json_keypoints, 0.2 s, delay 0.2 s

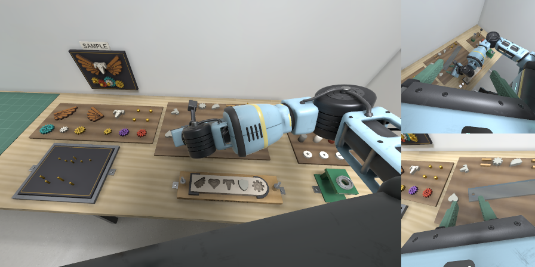R 558 -36 88, 75 11 -65, 15 -99 1, 47. L 401 58 529, 27 -72 -64, -94 -35 0, 110. Base. Head -11 51. Camera 176 -16 534, 62 -12 -78, -20 -98 0
{"right": {"points": [468.3, -49.1, 166.6, 553.3, -2.8, 88.2, 563.3, -69.0, 88.5]}, "left": {"points": [368.6, 145.1, 605.0, 340.1, 35.7, 528.6, 461.8, 81.2, 528.6]}, "base": [0.0, 0.0, 0.000], "head": [-0.200, 0.889]}

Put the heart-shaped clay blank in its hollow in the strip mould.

{"right": {"points": [499.9, 44.3, 131.9, 604.5, 55.2, 65.2, 590.0, -10.1, 65.4]}, "left": {"points": [368.7, 145.7, 604.8, 340.2, 36.2, 528.6, 461.9, 81.7, 528.5]}, "base": [0.1, 0.0, 0.000]}
